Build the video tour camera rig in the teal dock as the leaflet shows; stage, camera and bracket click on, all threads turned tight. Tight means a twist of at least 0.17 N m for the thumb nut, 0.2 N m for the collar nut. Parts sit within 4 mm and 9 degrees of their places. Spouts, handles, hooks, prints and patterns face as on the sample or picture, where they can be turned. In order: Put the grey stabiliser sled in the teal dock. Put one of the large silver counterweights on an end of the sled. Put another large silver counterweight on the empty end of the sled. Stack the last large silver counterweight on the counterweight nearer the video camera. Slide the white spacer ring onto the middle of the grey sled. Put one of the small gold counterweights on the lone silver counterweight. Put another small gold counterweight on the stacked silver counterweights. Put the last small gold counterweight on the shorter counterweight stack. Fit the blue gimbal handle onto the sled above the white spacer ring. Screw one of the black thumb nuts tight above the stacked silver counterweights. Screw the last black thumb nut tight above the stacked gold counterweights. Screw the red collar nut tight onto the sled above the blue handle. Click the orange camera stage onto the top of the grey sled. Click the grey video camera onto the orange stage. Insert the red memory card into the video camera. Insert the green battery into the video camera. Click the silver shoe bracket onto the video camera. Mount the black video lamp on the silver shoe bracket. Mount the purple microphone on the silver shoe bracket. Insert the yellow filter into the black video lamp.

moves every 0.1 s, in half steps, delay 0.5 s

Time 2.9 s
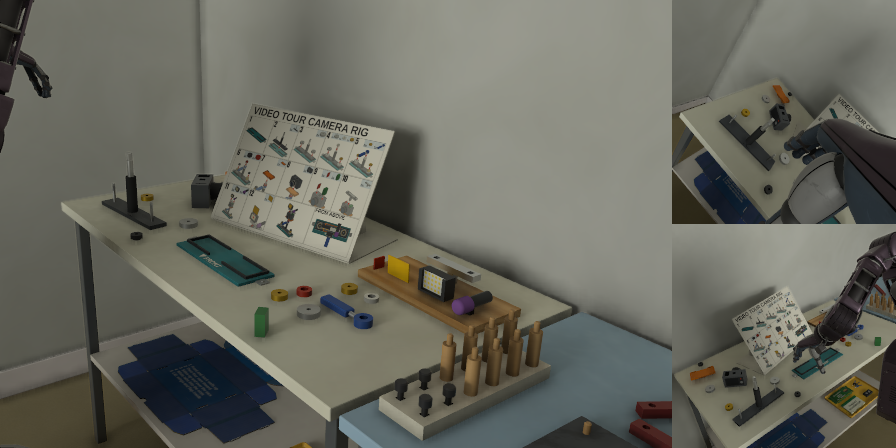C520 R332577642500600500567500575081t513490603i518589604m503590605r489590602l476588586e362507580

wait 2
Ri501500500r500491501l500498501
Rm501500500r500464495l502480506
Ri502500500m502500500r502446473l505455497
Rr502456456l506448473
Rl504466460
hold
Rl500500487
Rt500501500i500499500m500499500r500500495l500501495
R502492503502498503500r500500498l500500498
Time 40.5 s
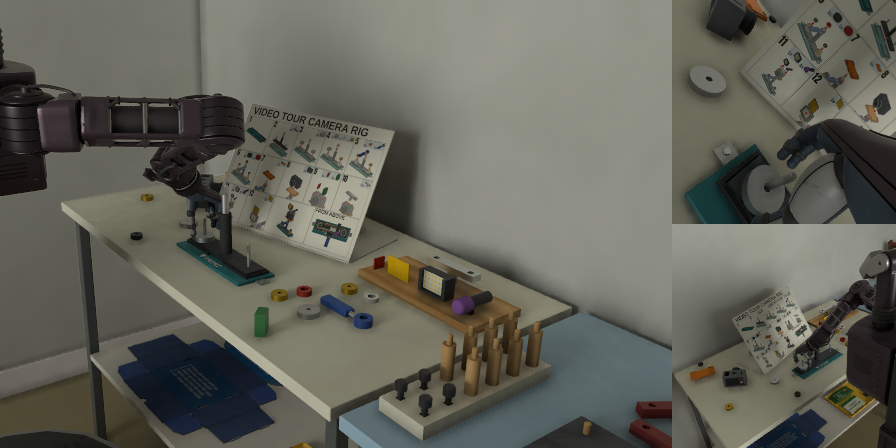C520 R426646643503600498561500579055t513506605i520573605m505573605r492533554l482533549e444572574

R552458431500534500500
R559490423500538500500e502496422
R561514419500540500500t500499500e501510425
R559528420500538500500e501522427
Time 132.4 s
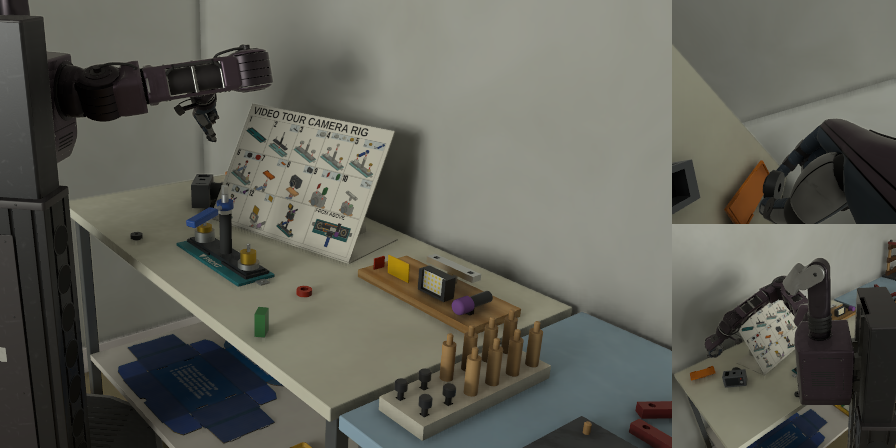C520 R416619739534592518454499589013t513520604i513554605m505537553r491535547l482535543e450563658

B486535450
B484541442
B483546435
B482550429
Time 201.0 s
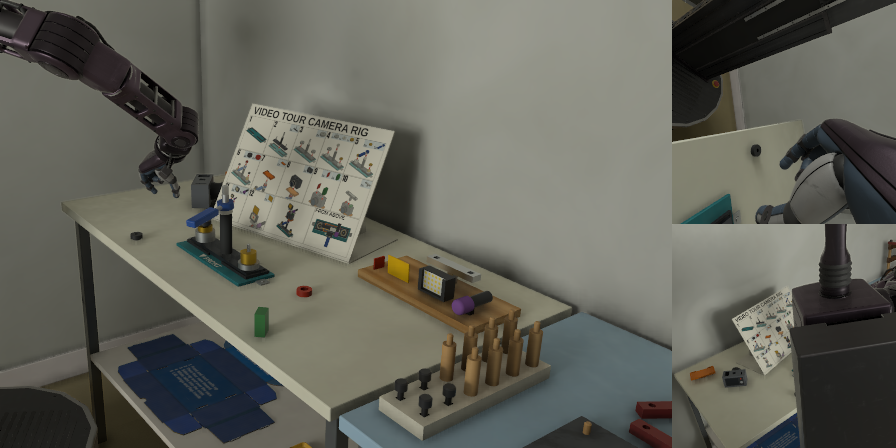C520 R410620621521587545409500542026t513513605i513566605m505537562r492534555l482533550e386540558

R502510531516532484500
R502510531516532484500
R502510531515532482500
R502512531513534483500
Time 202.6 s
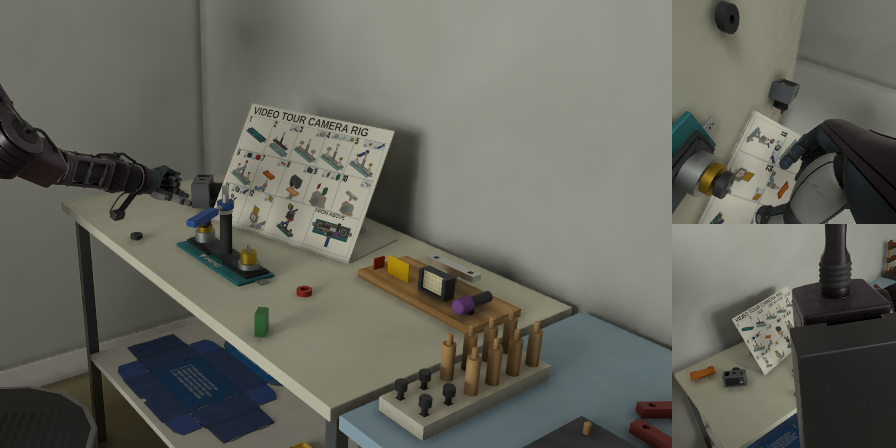C520 R417632642587543521476500597026t513513605i513566605m505537562r492534555l482533550e360582555

hold
hold
hold
hold
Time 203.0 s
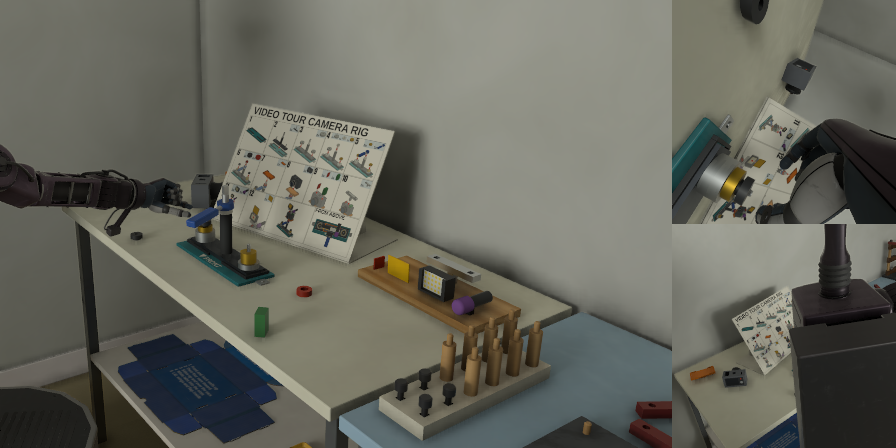C520 R417638643593535508491500600026t513513605i513566605m505537562r492534555l482533550e344596565

R499500505
hold
R499500503
hold
hold
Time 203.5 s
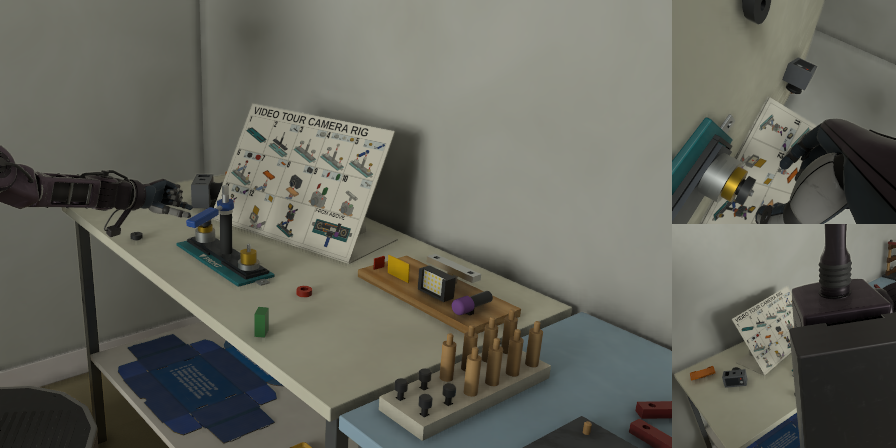C520 R417638643593535508491500600026t513513605i513566605m505537562r492534555l482533550e343596566

R511508503
R521516504
R528520504
R528520504
R527520502
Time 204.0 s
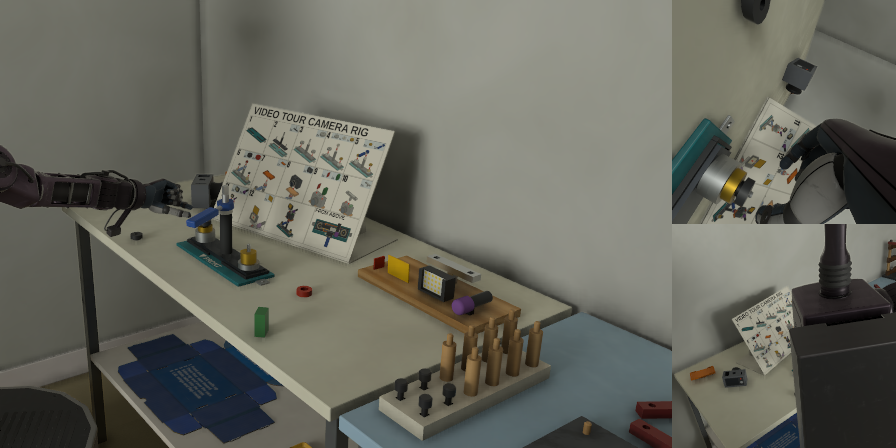C520 R417638643593535508491500600026t513513605i513566605m505537562r492534555l482533550e343596566

R524520502t500505500i500495500
R514514501
Rt500505500
R501502502t500505500i500496500
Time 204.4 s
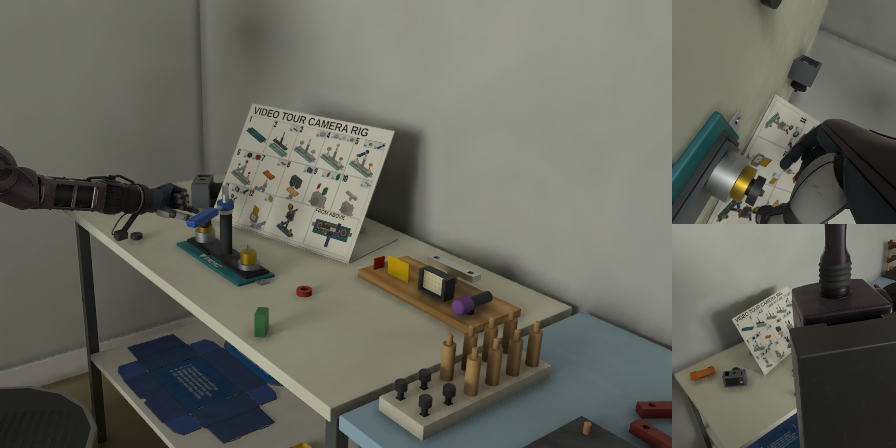C520 R421641643593535509491500600026t513513605i513566605m505537562r492534555l482533550e342598570

Rt500504500i500496500
Rt500504500i500496500
Rt500500499i500496500
Ri500496500
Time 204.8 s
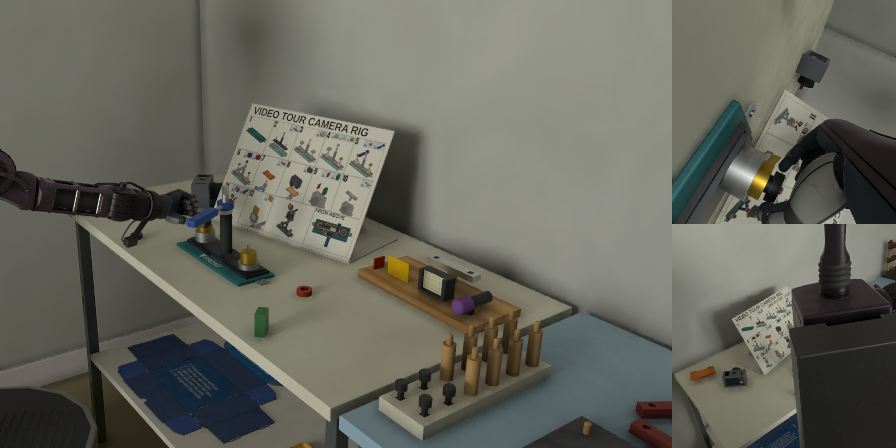C520 R425644644593535509491500600020t513517605i513562605m505537562r492534555l482533550e337601581

Rt500502500i500499500
Rt501516496i501488496m500500499r500500499l501500499
Rt503530490i504476490m500500497r500500497l501500498
Rt505537483i506468483
R497500502500502500500t504535484i504469484m500500497l500500498
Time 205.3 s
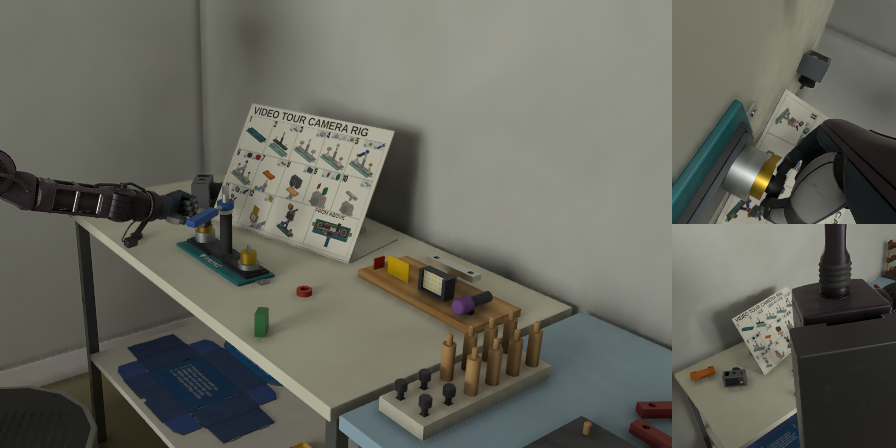C520 R425644644593535508491500600015t513519604i513557605m505537562r492534555l482533550e337601582

R496502505500518500500m500500497r500500498l500500498
R498500508499538498500r500500498
R500500512499550498500t505534484m500500497r500500498l501500498e499502529
R502498511500552500500e500500542
R501498509500552500500m500500498r500500498l500500498
R501498509498548501500m500500498r500500498
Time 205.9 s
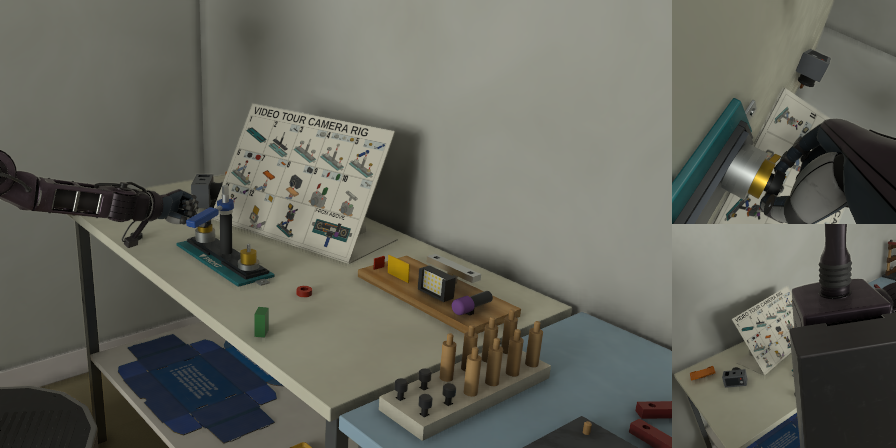C520 R425644643593535508491500600011t513522604i514555605m505537559r492534553l482533548e337601582

R501498506497532499500
Rm500501498r500501498l500501499
R500498500500504500500
hold
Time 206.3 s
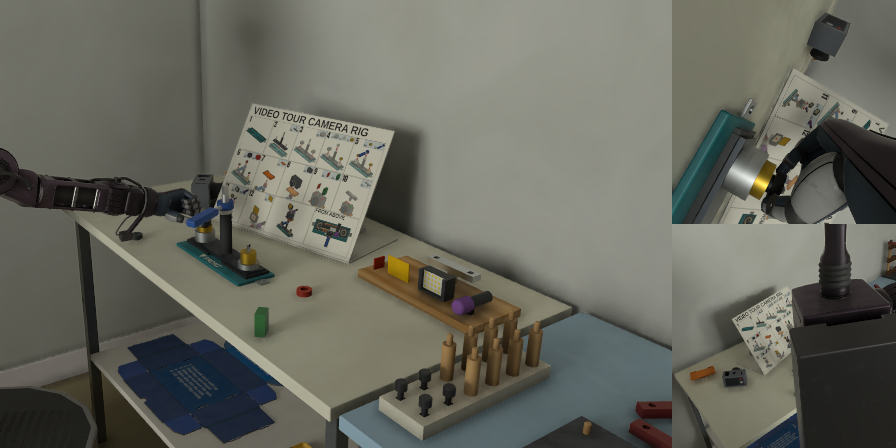C520 R425645644592534481520500598011t512522604i513555605m505537556r492534551l483533546e336602587

hold
Rr499501499l500501499
hold
hold
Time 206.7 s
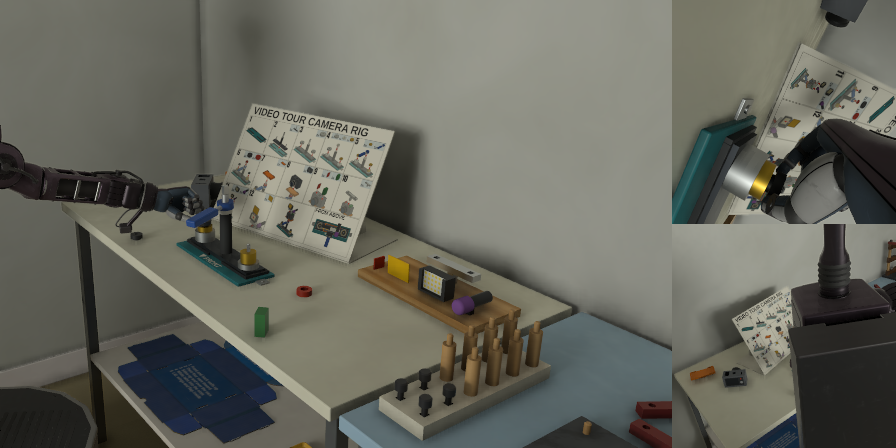C520 R425645644585534461541501591011t512522604i513555605m505537554r492534549l482533544e334602597

R499498498
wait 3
R501498502500512500500e507498512
R502498503500524500500e517492525
R503498505500532500500
R502498503499530498500e523486538
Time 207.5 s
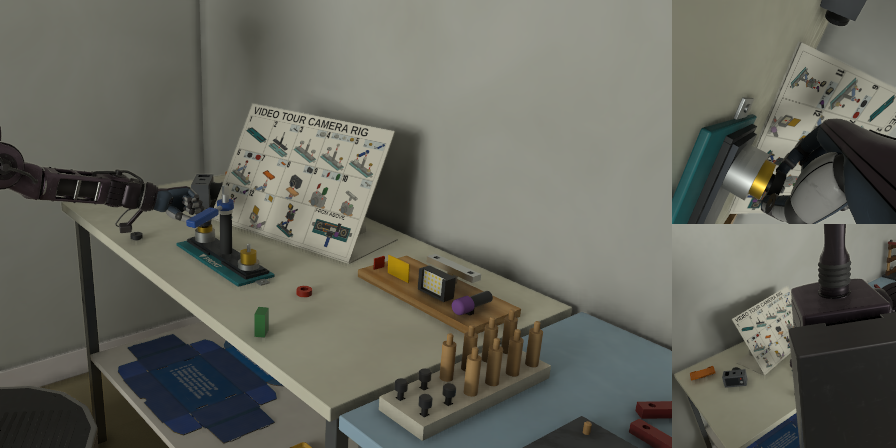C520 R425644644585535461542500591012t513522604i513555605m505538553r491535547l482535543e334602597

R501498502499520498500
hold
hold
hold
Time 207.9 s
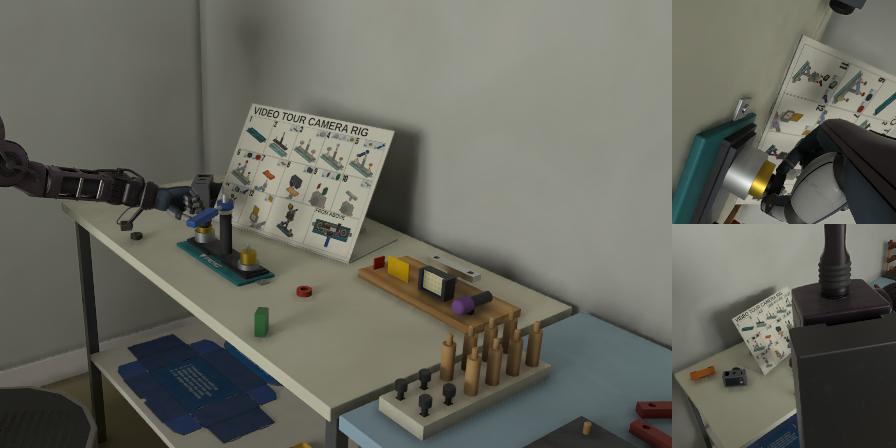C520 R425644644581535453550500586012t513522604i514555605m505538553r491535547l482535543e335601599

Re510498494
R500498500e525496483
Re538492477
Re542488477
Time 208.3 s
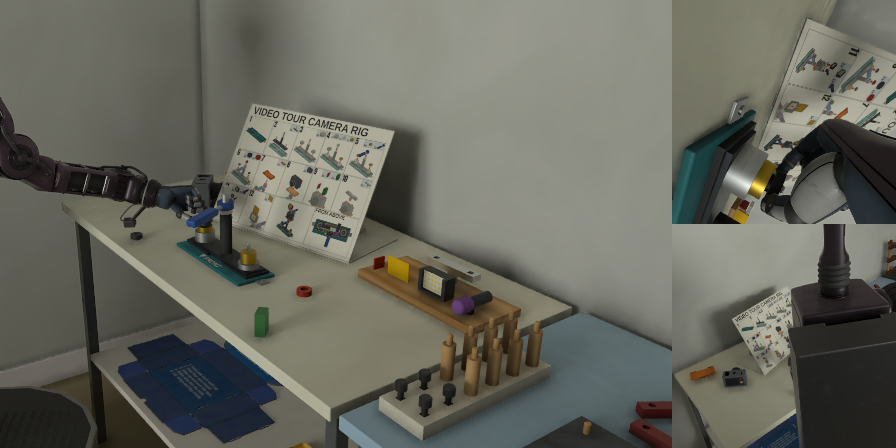C520 R425644644575534444559500580012t513522604i514555605m505538553r491535547l482535543e339599604

Re546484479
Re546482484
Re546480487
Re546478491
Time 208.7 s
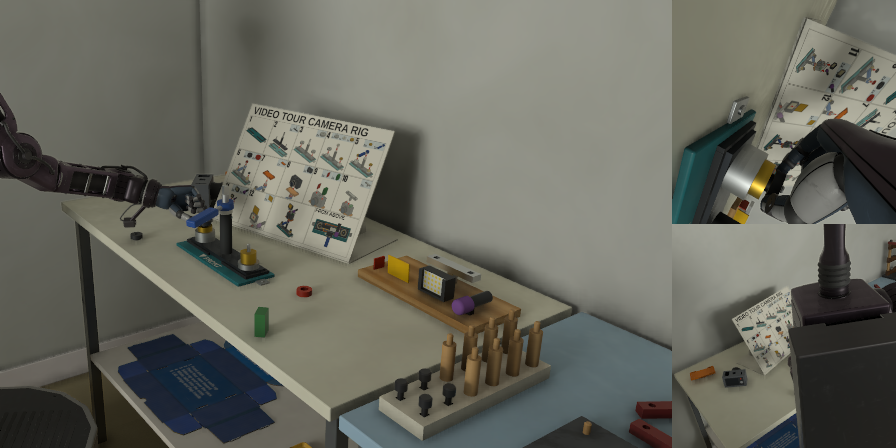C520 R425644644576534444559500580012t513522604i514555605m505538553r491535547l482535543e341599603

Re545476497
R500498500500510500500
R503500501500522500500e512484539
R504498502500530500500
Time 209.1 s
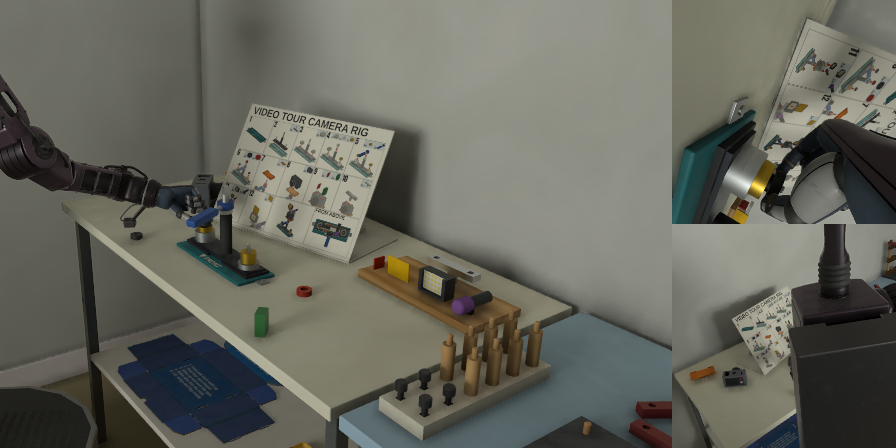C520 R425644644576534444559500580012t513522604i514555605m505538553r491535547l482535543e349596598

R504498502500532500500
R501498502500524500500
hold
hold
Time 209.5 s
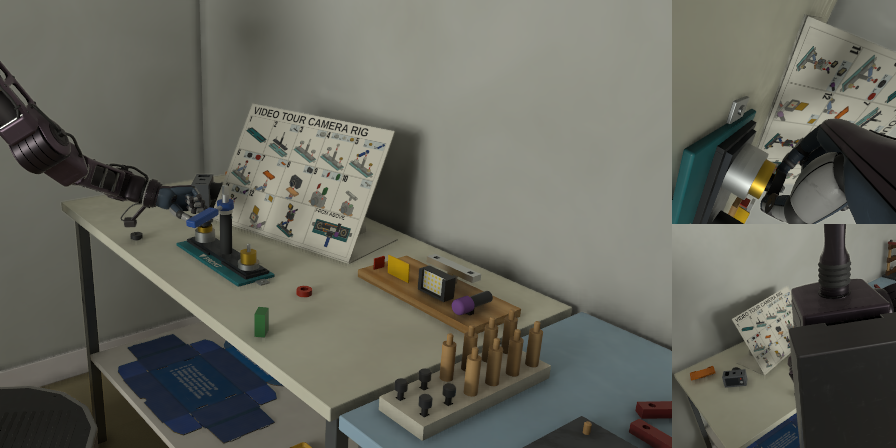C520 R425644644574534441562500578012t513522604i514555605m505538553r491535547l482535543e357592598

hold
R499498498t503524491i503479492r500501500
Rt501506499i501495499r500501500
Rt500498500i499501500r500499500
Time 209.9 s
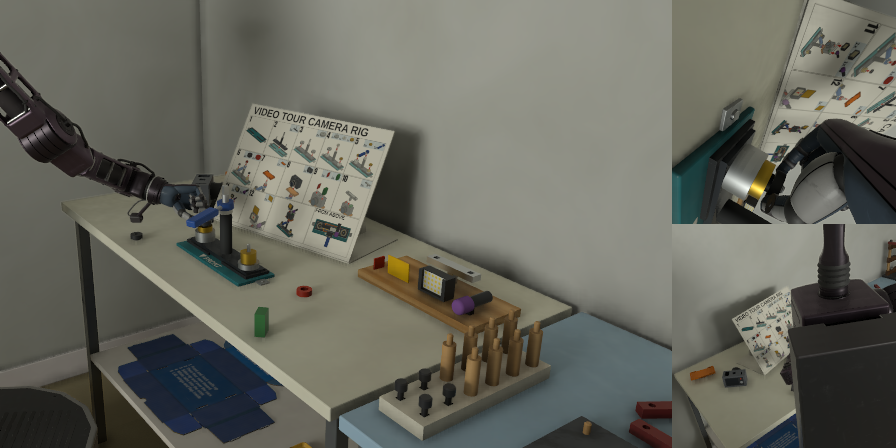C520 R426644645562534430575500566012t513522604i514555605m505538553r491535547l482535543e356590609

Rt500497500i499503500r500499500
Rt499492499i499506500m500500501r500499501l500500501
Rt499492499i499509500m500499504r500499503l501498502
Rt499495500m500498506l500499502
Rt500499500i499502500m500499506r500499505l500499504
Rm500500505r500500504l500499503
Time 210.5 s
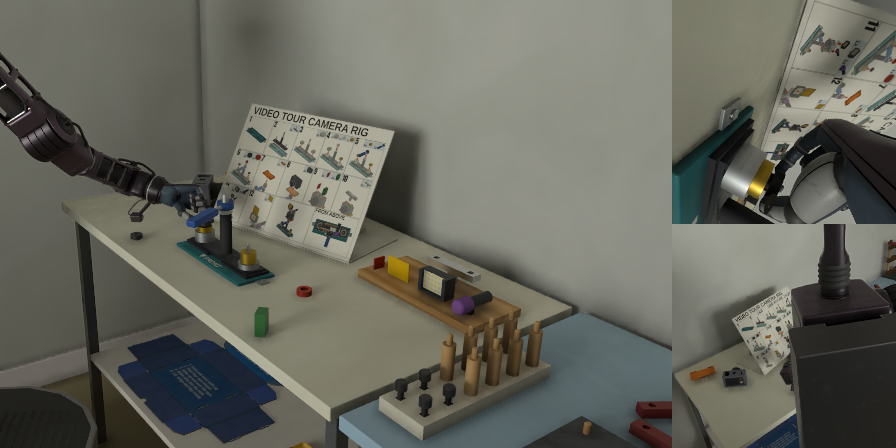C520 R426644644562534429575500566014t514521605i515556605m505538553r491536547l482535543e356590610

Rr500500503l500500502
Rt500501500m500500502r500500502l500500501
R498498501r500500502l501500501
Rm500500501
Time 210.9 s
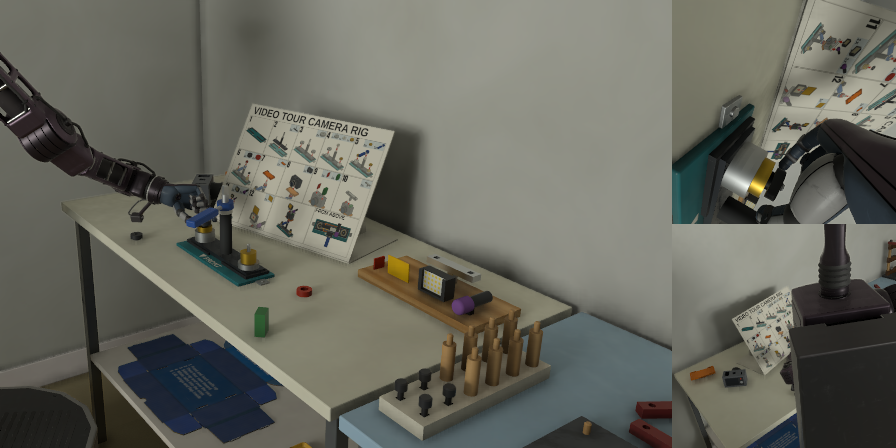C520 R426644644562534429575500566025t513513604i513565605m505537557r492534549l482534545e356590610

Rl500500501
Rr500500501l500500501
Rl500500501
hold
Rt500499500i500501500
R499500498500476500500
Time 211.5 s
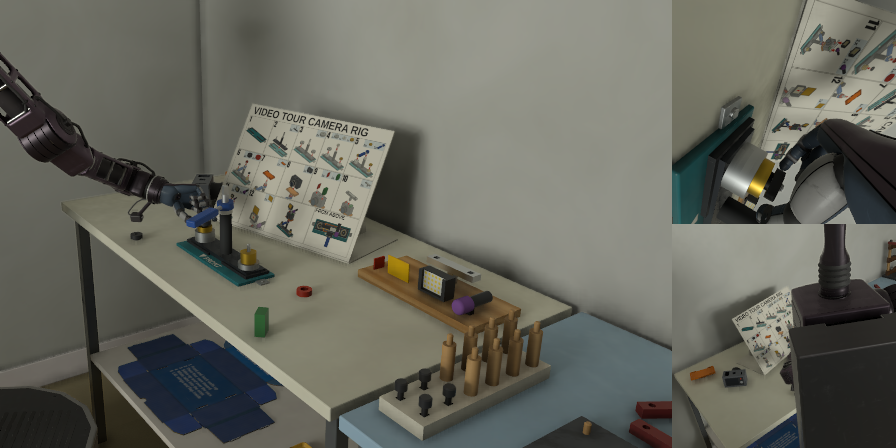C520 R426644644562534429575500566024t513514604i513564605m505536562r492534555l482533549e356590610

R495500496500446500500
R493500488500422500500e534498351
R492498486502414499500e540478357
R492500486500414500500e541464378
R494500490500412500500e539456397
R496500489500414500500e538450423
R499502487498418501500e545444454
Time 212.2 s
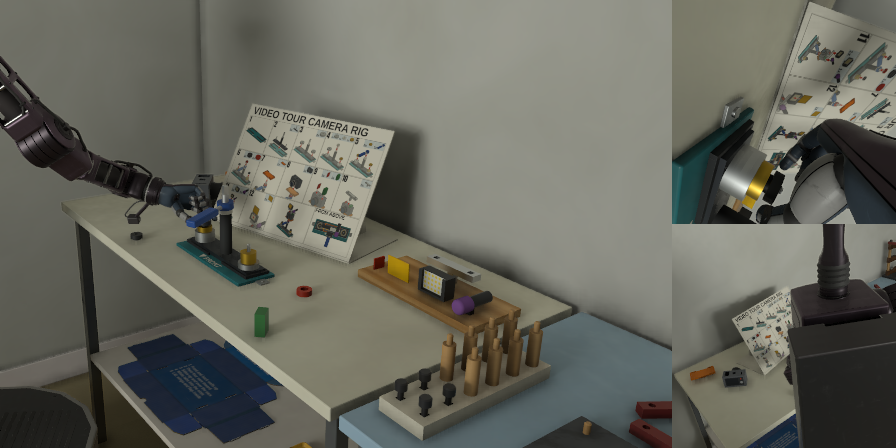C520 R426644645572534440564500577025t513514604i513565605m505537562r492534555l482533549e358591600

R499504487498436504500e544450480
R500506493498466504500e526472496
Rt500505500i500496500
hold
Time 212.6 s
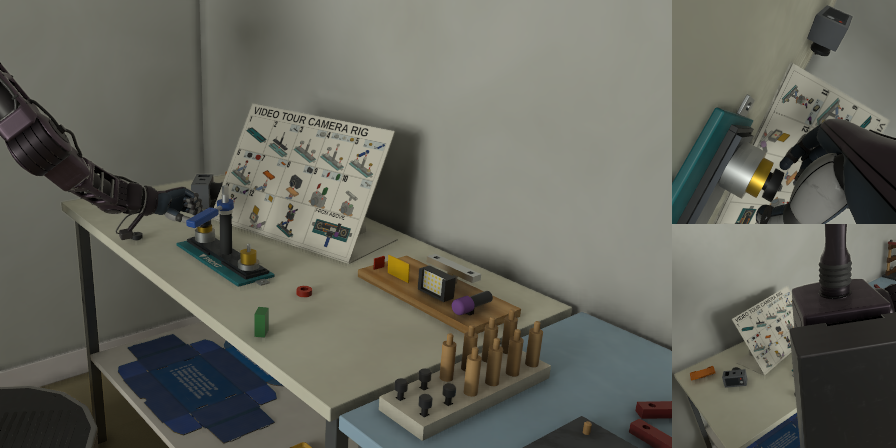C520 R425644644594533489512499599025t513514604i513565605m505537562r492534555l482533549e365586576

Ri500496500
Rt500503500i500496500
Rt500503500
R498500501t500503500i500496500
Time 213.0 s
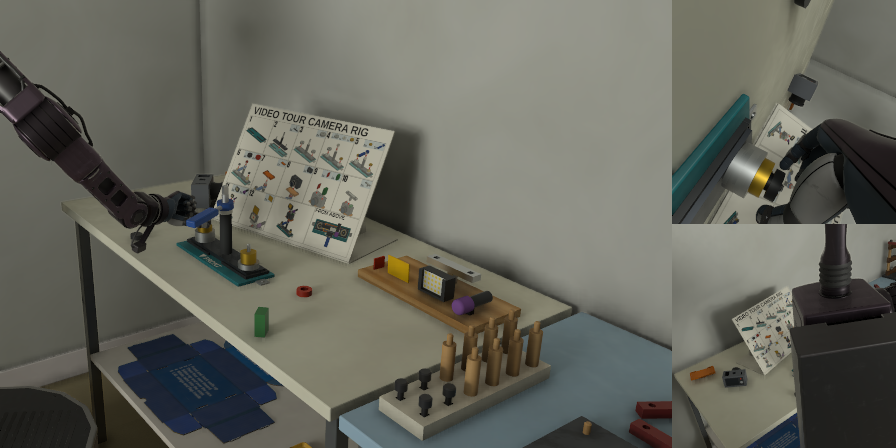C520 R425644643590534528470500595025t513514604i513565605m505537562r492534555l482533549e372577570

Rt500503500i500496500
Rt500503500
Rt499500500i500499500
Rt501513497i502487497m500500499r500500499
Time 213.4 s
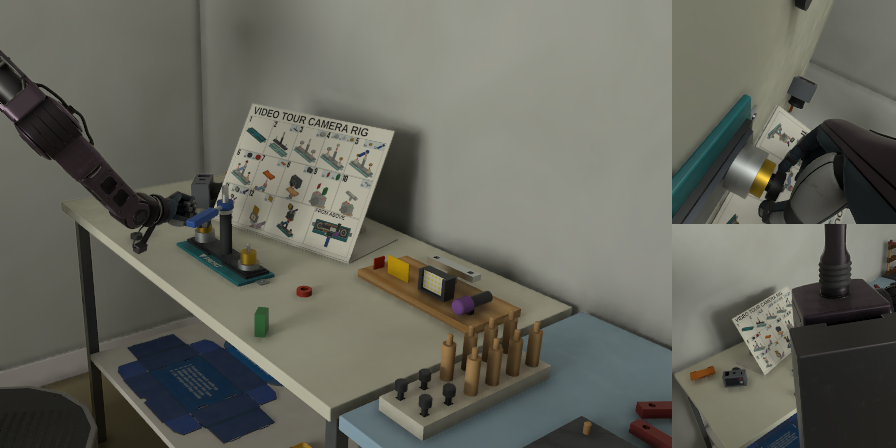C520 R425644643589534529469500595018t513518604i513560605m505537562r492534555l482533549e372577570

Rt503526491i504475490m500500497r500500497l501500498
Rt504534484i505467483
R498500504500510500500m500500497
R497500507499528498500t504534484i503467483m500500497r500500498l500500498
R496498509499542498500r500500498
R498498508500550500500m500500497r500500498l500500498e463540515
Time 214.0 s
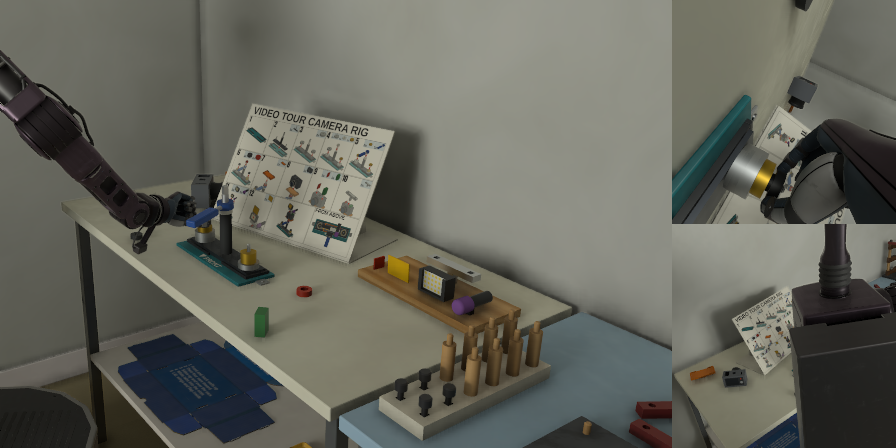C520 R425644643589534529469500595012t513522604i513557605m505536562r492534555l482533549e372577570

R499498505500542500500t506535483i505469484r500500498l500501498
R501498502497524499500
Rm500500498r500500498l500501498
hold
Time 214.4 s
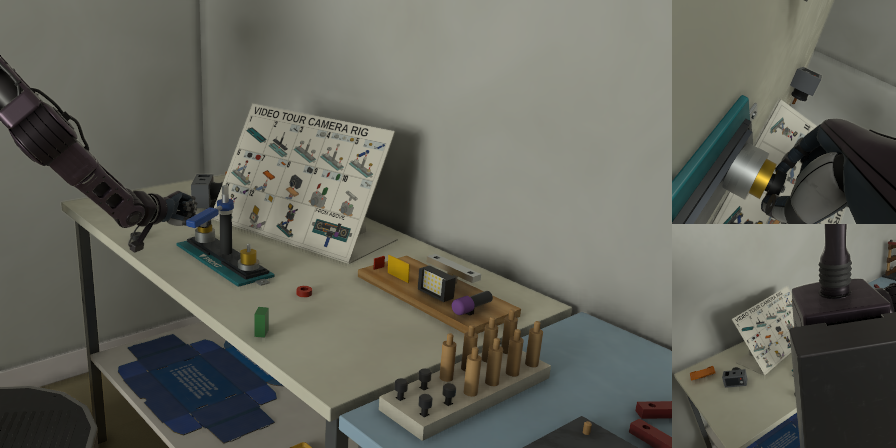C520 R425644643592534519480500598011t512522604i514555605m505537558r492533552l482533547e370580570

hold
Rt503519494i503483494
Rt500499500i500499500m500500501r500500501l500500501
Rt500498500i500502500
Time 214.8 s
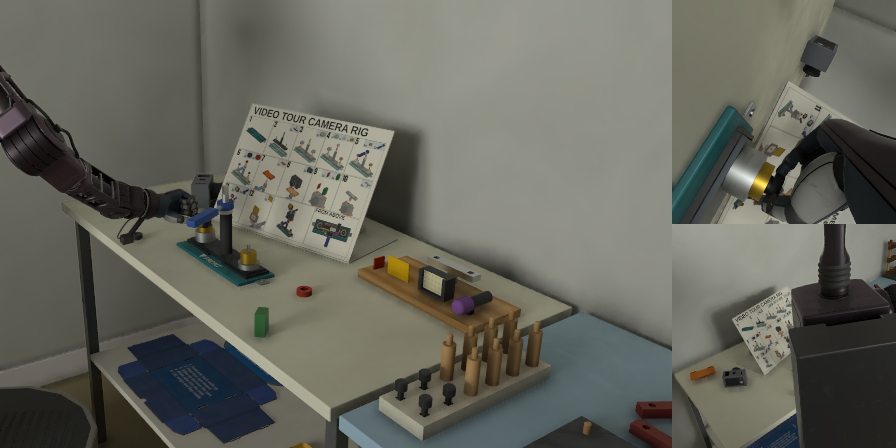C520 R424644644594535498502500600010t512523604i513554604m505537556r492533550l482534545e364586573

Rt500496500i499503500
Rt500491500i499507500m500500502r500500501l500500501
Rt500493500i499509500m500500504r500500502l501499502
Rt500496500i499509500m500500505r500501504l500499502
Ri500502500m500500505
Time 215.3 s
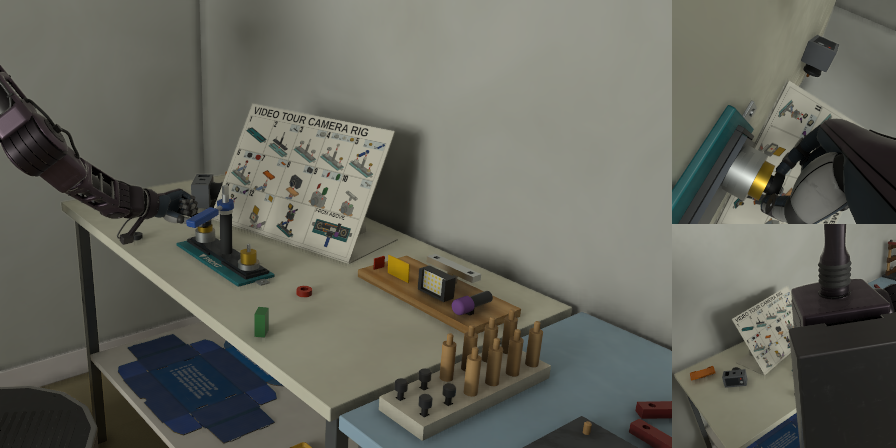C520 R424644644594535498502500600013t512521604i514556605m505537554r492533549l482534544e364586573

Ri500498500r500501503l500500501
Rm500500502r500500502l500500501
Rl500500501
Rr500500501l500500501
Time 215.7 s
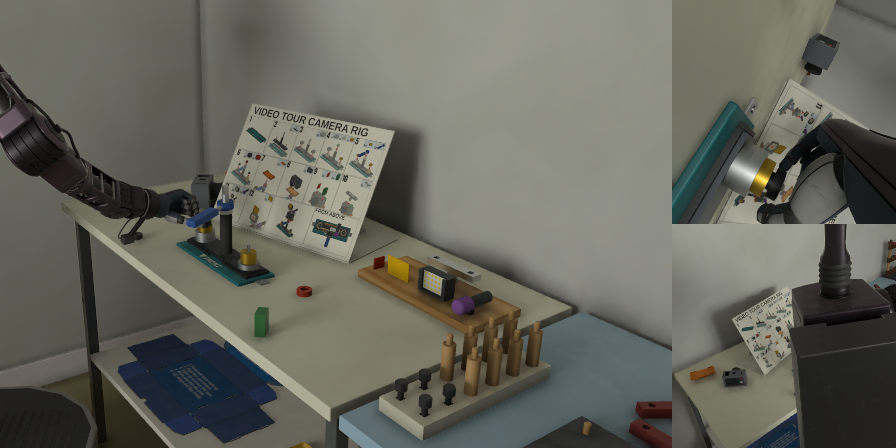C520 R425644643594535497503500600024t512514604i513564605m505536558r492533551l482534546e364586573

Rl501499503
hold
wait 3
R498500504
hold
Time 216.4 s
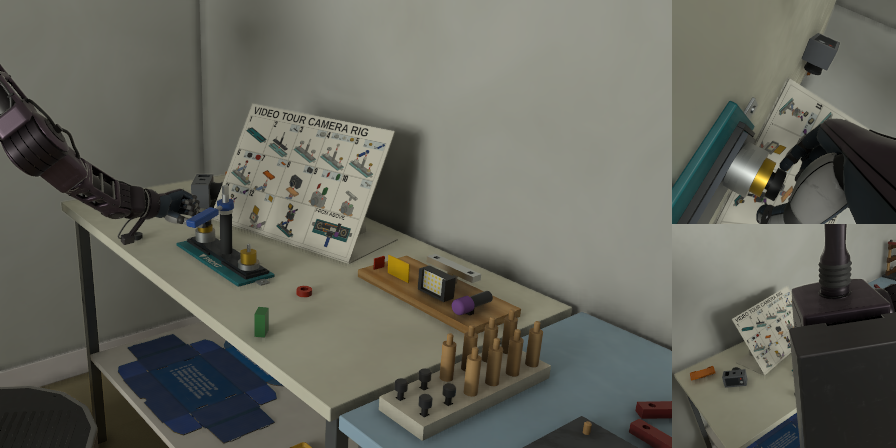C520 R425644643594534497503500600024t512514604i512564605m505536562r492534555l482533549e364586573

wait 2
R500500500500492500500t500499500i500501500
R499498498500482500500
R501498497500476500500
R499500498500476500500
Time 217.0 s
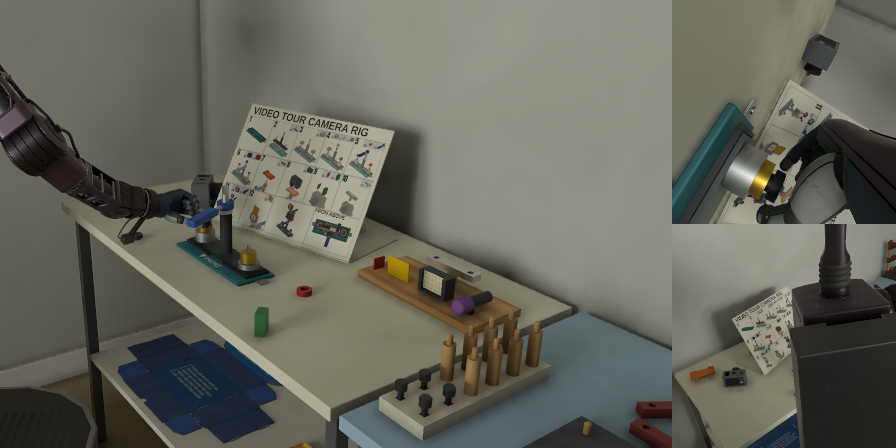C520 R425644644594534497503500600024t512514604i512564605m505536562r492534555l482532550e364586573

R499500498500476500500
R499500498500476500500
R501500497500476500500
R500500496498478501500
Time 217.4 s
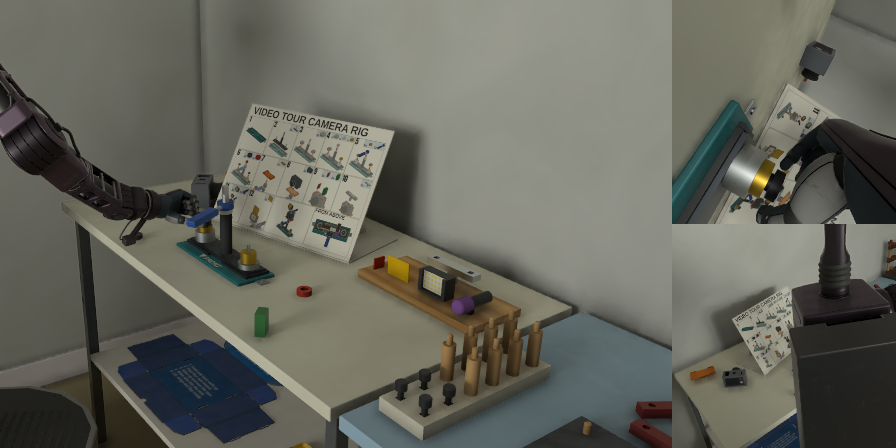C520 R425644643594534504495500600025t512514604i512565605m505536562r492534555l482532550e365585572

R499500498498486501500
R498502501500494500500t500505500i500496500
hold
R498500501t500505500i500496500
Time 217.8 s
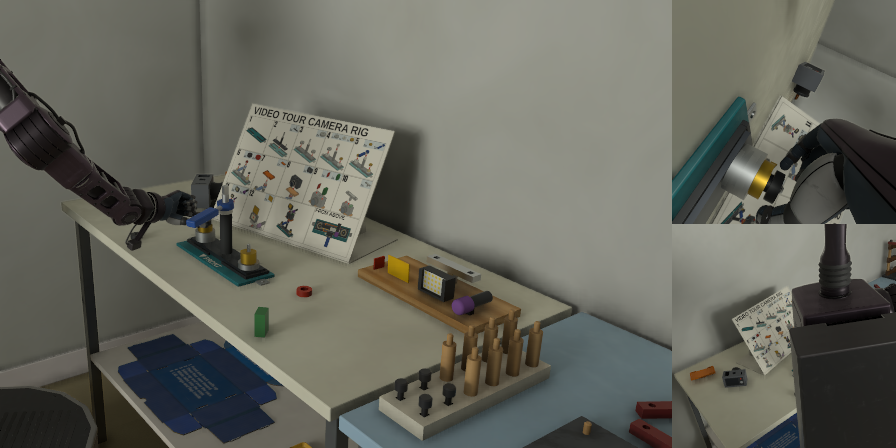C520 R425644643592534520479500598025t512513604i512565605m505536562r492534555l482532550e367582569

Rt500504500i500496500
Rt500504500i500496500
Rt500504500i500496500
Rt500504500i500496500
